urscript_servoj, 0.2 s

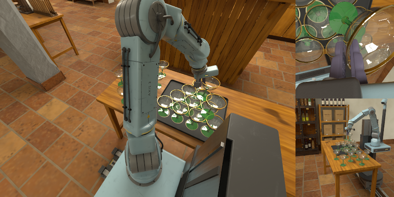R joints 53 23 -52 115 -14 44 -41, -36 -443 249, -36 -13 -92, -86 -32 39, 7. Torso joints 463. Base. Camera -23 117 706, 31 -57 -76, -88 -48 0
servoj([0.9223, 0.4084, -0.9036, 2.0111, -0.2419, 0.7722, -0.7072])
rq_move(229)
set_torso([0.463])
set_base([0.000, 0.000, 0.0000])

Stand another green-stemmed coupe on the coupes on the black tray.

servoj([0.9527, 0.4203, -0.8915, 2.0017, -0.2276, 0.7572, -0.7229])
rq_move(255)
set_base([0.000, 0.000, 0.0001])
